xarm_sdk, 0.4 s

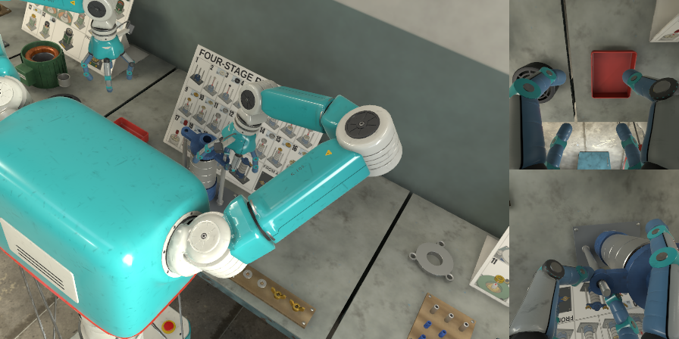R 328 -105 168, -18 18 -97, 74 67 -1, 10, tips 0 -9 117, 75 0 122, 0 14 121, -75 0 122. L 356 304 199, 0 0 -100, 71 -70 0, 84, tips 0 49 123, 48 0 123, 0 -48 123, -49 0 123. Base. Camera -333 -505 1004, 61 30 -74, 56 -82 13
right.set_servo_cartesian([328.1, -105.4, 167.7, -179.3, -14.7, 131.9])
right.set_gripper_position(67)
right.move_thumb(0.0, -8.9, 117.2)
right.move_index(75.0, 0.0, 122.0)
right.move_middle(0.0, 14.3, 120.6)
right.move_ring(-75.1, 0.0, 122.1)
left.set_servo_cartesian([356.4, 303.8, 199.5, -179.9, -0.2, 45.3])
left.set_gripper_position(565)
left.move_thumb(0.0, 48.8, 123.2)
left.move_index(48.3, 0.0, 122.9)
left.move_middle(0.0, -48.4, 123.1)
left.move_ring(-48.8, 0.0, 123.5)
base.move(0.0, 0.0, 0.0)

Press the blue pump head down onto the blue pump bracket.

right.set_servo_cartesian([328.5, -99.2, 157.4, -190.2, -17.3, 133.5])
right.set_gripper_position(60)
right.move_thumb(0.0, -7.9, 117.2)
right.move_index(74.8, 0.0, 122.1)
right.move_middle(0.0, 14.3, 121.6)
right.move_ring(-75.0, 0.0, 122.2)
left.set_servo_cartesian([354.8, 304.9, 199.6, -180.0, -0.2, 45.3])
left.set_gripper_position(566)
left.move_thumb(0.0, 49.3, 123.2)
left.move_index(49.5, 0.0, 122.8)
left.move_middle(0.0, -48.8, 123.1)
left.move_ring(-49.2, 0.0, 123.5)
base.move(0.2, 0.0, 0.0)
